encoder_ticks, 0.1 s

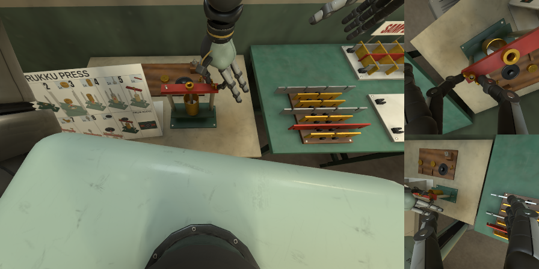R joints 151 53 -126 103 -71 45 -149, 515 -254 1145, 15 38 -91, 42 -86 -29, 126, tips 0 -75 145, 23 74 147, 0 74 147, -23 74 147. L joints 131 13 -111 113 -65 33 74, 429 16 996, -1 1 -100, 44 90 0, 24, tips 0 21 145, 23 -102 129, 0 -21 147, -23 -102 130. Torso joints 646. Base. Head 9 69. Camera 109 7 1346, 35 5 -93, 15 -99 0
3763,2646,615,3218,1241,2561,355,126,0,-75,145,23,74,147,0,74,147,-23,74,147,3541,2200,789,3332,1311,2427,2885,24,0,21,145,23,-102,129,0,-21,147,-23,-102,130,646,0,0,2048,2145,2831

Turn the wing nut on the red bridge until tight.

3763,2645,615,3217,1240,2561,354,126,0,-75,145,23,74,147,0,74,147,-23,74,147,3547,2197,781,3331,1322,2429,2784,23,0,21,145,23,-102,129,0,-19,147,-23,-103,129,646,0,0,2048,2145,2831
